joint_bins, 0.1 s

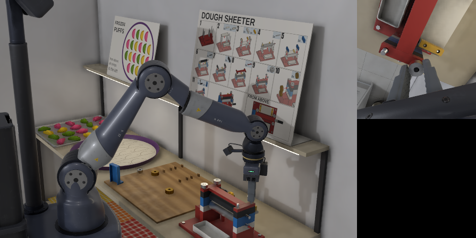R joints 20 44 68 0 67 -162, 560 -186 970, 0 0 -100, 62 79 0, 24. Torso joints 514. Base. Camera -226 -1352 1669, 40 87 -31, 91 -42 0

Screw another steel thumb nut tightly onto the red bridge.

128 128 128 128 127 128 34 128 128 128 128
